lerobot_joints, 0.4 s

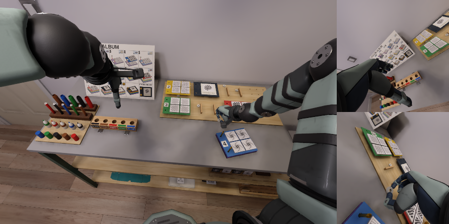R joints 133 27 -16 112 -16 17 -35, 495 -349 871, 2 0 -100, 100 5 2, 6, tips 14 25 90, 16 50 91, 5 36 55, -9 32 49. L joints 158 13 53 110 53 -19 3, 476 60 1153, 0 0 -100, -100 0 0, 81, tips 13 10 103, 18 -89 104, 3 -89 105, -11 -90 102. Torso joints 729. Base. Camera 129 -17 1457, 62 -13 -77, -21 -98 0
{"right_j1.pos": 132.7, "right_j2.pos": 27.0, "right_j3.pos": -15.5, "right_j4.pos": 112.4, "right_j5.pos": -15.7, "right_j6.pos": 16.9, "right_j7.pos": -35.1, "right_grip.pos": 7, "right_thumb_x.pos": 13.9, "right_thumb_y.pos": 25.2, "right_thumb_z.pos": 90.4, "right_index_x.pos": 15.6, "right_index_y.pos": 50.2, "right_index_z.pos": 91.2, "right_middle_x.pos": 5.3, "right_middle_y.pos": 36.5, "right_middle_z.pos": 55.2, "right_ring_x.pos": -8.6, "right_ring_y.pos": 32.0, "right_ring_z.pos": 49.4, "left_j1.pos": 157.8, "left_j2.pos": 12.8, "left_j3.pos": 53.2, "left_j4.pos": 109.5, "left_j5.pos": 53.2, "left_j6.pos": -19.2, "left_j7.pos": 3.1, "left_grip.pos": 100, "left_thumb_x.pos": 12.6, "left_thumb_y.pos": 10.3, "left_thumb_z.pos": 103.3, "left_index_x.pos": 17.8, "left_index_y.pos": -89.0, "left_index_z.pos": 104.3, "left_middle_x.pos": 3.4, "left_middle_y.pos": -89.5, "left_middle_z.pos": 105.3, "left_ring_x.pos": -10.6, "left_ring_y.pos": -90.1, "left_ring_z.pos": 102.1, "t1.pos": 729.4, "forward.pos": 0.0, "left.pos": 0.0, "turn_left.pos": 0.0}

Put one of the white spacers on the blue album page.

{"right_j1.pos": 138.1, "right_j2.pos": 28.5, "right_j3.pos": -20.9, "right_j4.pos": 124.0, "right_j5.pos": -16.6, "right_j6.pos": 23.2, "right_j7.pos": -38.6, "right_grip.pos": 2, "right_thumb_x.pos": 14.8, "right_thumb_y.pos": 26.8, "right_thumb_z.pos": 89.5, "right_index_x.pos": 16.1, "right_index_y.pos": 47.1, "right_index_z.pos": 89.8, "right_middle_x.pos": 5.2, "right_middle_y.pos": 36.5, "right_middle_z.pos": 55.1, "right_ring_x.pos": -8.6, "right_ring_y.pos": 32.3, "right_ring_z.pos": 48.7, "left_j1.pos": 157.7, "left_j2.pos": 12.7, "left_j3.pos": 53.1, "left_j4.pos": 109.4, "left_j5.pos": 53.2, "left_j6.pos": -19.1, "left_j7.pos": 3.1, "left_grip.pos": 100, "left_thumb_x.pos": 12.6, "left_thumb_y.pos": 10.3, "left_thumb_z.pos": 103.3, "left_index_x.pos": 17.8, "left_index_y.pos": -89.0, "left_index_z.pos": 104.3, "left_middle_x.pos": 3.4, "left_middle_y.pos": -89.5, "left_middle_z.pos": 105.3, "left_ring_x.pos": -10.6, "left_ring_y.pos": -90.1, "left_ring_z.pos": 102.1, "t1.pos": 729.3, "forward.pos": 0.0, "left.pos": 0.0, "turn_left.pos": 0.0}
